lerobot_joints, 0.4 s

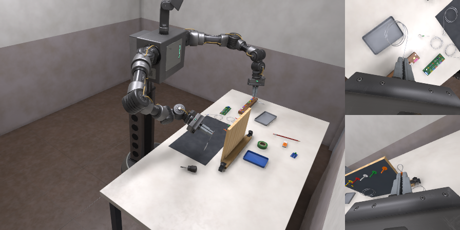R joints 72 65 -122 124 50 -51 -105, 566 -365 201, 95 1 -32, -6 -97 -22, 3. L joints 89 37 -100 68 -64 11 61, 655 309 157, 15 -26 -95, -89 -45 -2, 3. Torso joints 790. Base. Camera 875 -1486 1031, -37 76 -54, 88 47 6
{"right_j1.pos": 71.6, "right_j2.pos": 64.9, "right_j3.pos": -122.3, "right_j4.pos": 124.2, "right_j5.pos": 49.5, "right_j6.pos": -50.9, "right_j7.pos": -104.5, "right_grip.pos": 3, "left_j1.pos": 89.5, "left_j2.pos": 37.1, "left_j3.pos": -99.9, "left_j4.pos": 68.5, "left_j5.pos": -64.4, "left_j6.pos": 11.5, "left_j7.pos": 60.7, "left_grip.pos": 3, "t1.pos": 789.7, "forward.pos": 0.0, "left.pos": 0.0, "turn_left.pos": 0.0}

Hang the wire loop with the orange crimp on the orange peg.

{"right_j1.pos": 62.5, "right_j2.pos": 53.1, "right_j3.pos": -117.7, "right_j4.pos": 122.7, "right_j5.pos": 68.5, "right_j6.pos": -53.2, "right_j7.pos": -134.9, "right_grip.pos": 0, "left_j1.pos": 89.5, "left_j2.pos": 37.1, "left_j3.pos": -99.9, "left_j4.pos": 68.7, "left_j5.pos": -64.4, "left_j6.pos": 11.4, "left_j7.pos": 60.8, "left_grip.pos": 0, "t1.pos": 789.7, "forward.pos": 0.0, "left.pos": 0.0, "turn_left.pos": 0.0}
